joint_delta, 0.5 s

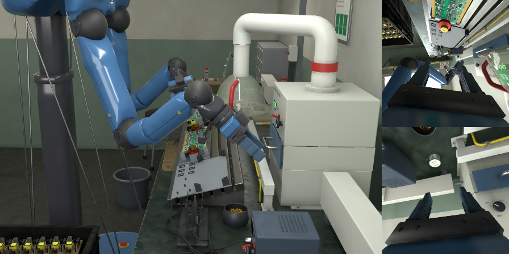R joints 38 22 105 25 -86 -27, 594 -499 206, 74 -4 -68, 5 100 0, 68. L joints -21 -4 136 46 -88 -56, 378 -74 233, 20 -85 -48, 96 6 28, 68. Torso joints 603. Base. Camera 452 -1659 608, -3 96 -28, 100 4 0

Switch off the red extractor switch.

R376345700494689579500 L499500501499500500500 B500500500
